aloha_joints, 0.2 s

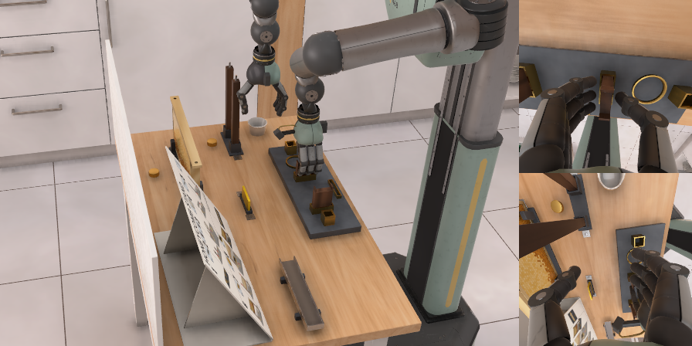R joints 99 32 -120 114 -64 -3 -7, 450 -153 182, 1 0 -100, -100 6 -1, 75, tips 0 -47 145, 23 46 147, 0 46 147, -23 46 147. L joints 83 -1 -123 100 -62 -12 -80, 358 -13 68, -1 6 -100, 0 -100 -6, 28, tips 0 24 145, 23 -22 147, 0 -22 147, -23 -22 147. Torso joints 851. Base. Camera 961 1574 1266, -23 -78 -59, -96 26 3
[1.445, -0.012, -2.140, 1.749, -1.085, -0.209, -1.395, 0.22, 0.000, 0.024, 0.145, 0.023, -0.022, 0.147, 0.000, -0.022, 0.147, -0.023, -0.022, 0.147, 1.728, 0.560, -2.089, 1.994, -1.116, -0.060, -0.121, 0.60, 0.000, -0.047, 0.145, 0.023, 0.046, 0.147, 0.000, 0.046, 0.147, -0.023, 0.046, 0.147, 0.851, 0.000, 0.000, 0.000]

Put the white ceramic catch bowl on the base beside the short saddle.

[1.491, 0.001, -2.103, 1.798, -1.119, -0.181, -1.365, 0.25, 0.000, 0.027, 0.145, 0.023, -0.025, 0.147, 0.000, -0.025, 0.147, -0.023, -0.025, 0.147, 1.674, 0.581, -2.103, 2.045, -1.101, -0.138, -0.022, 0.60, 0.000, -0.047, 0.145, 0.023, 0.046, 0.147, 0.000, 0.045, 0.147, -0.023, 0.046, 0.147, 0.851, 0.000, 0.000, 0.000]
